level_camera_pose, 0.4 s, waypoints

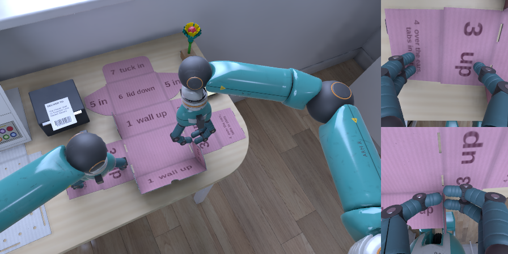R 82 700 329, 9 97 -22, 92 0 38, 2, tips 0 -12 130, 12 6 130, -12 6 131. L -158 727 235, -8 99 15, 92 2 39, 94, tips 0 56 146, 12 -54 147, -12 -55 146. Base. Camera 746, 9 88 47, 99 -11 0
R520675332509597478592500538002t500500500i500500500m500500500 L460682309492599515592502539094t500500500i500500500m500500500 B500500500

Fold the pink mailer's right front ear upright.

R523665335504599489592500538042t500481500i500524500m500523500 L460686309491599514592503538095t500503500m500505502
